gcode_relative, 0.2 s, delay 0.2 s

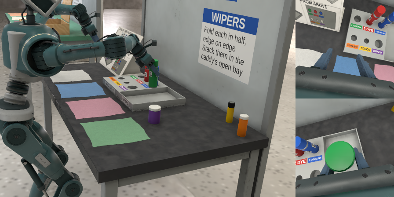R 591 -179 1031, 65 0 -76, 0 -100 0, 45. L 416 219 1106, 50 1 -86, 0 -100 -1, 66. Base. Camera -171 -1655 1500, 42 84 -35, 90 -42 5

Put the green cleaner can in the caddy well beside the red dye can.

T1 G91 G1 X0.0 Y0.0 Z0.0 A0.0 B0.0 C0.0 S40.2
M100 (base) 0.0 35.1 0.0
